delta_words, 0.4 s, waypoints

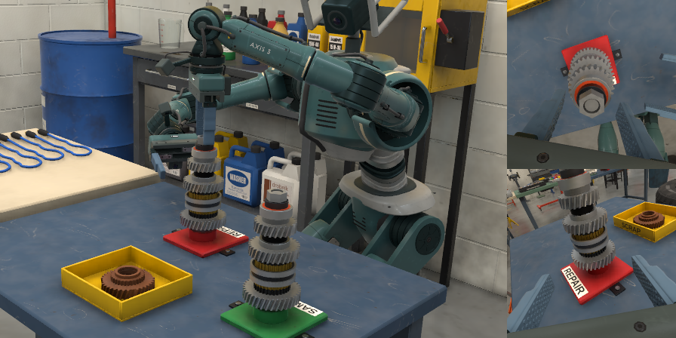R -126 449 1452, 34 26 -90, -94 0 -35, 92. L -79 335 1330, 0 100 1, -27 -1 96, 60. Base. Camera 1362, 1 29 96, 100 -4 0

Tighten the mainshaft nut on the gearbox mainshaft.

R right 0 L right 42 up 46 away 8 ccw 6 B500500500
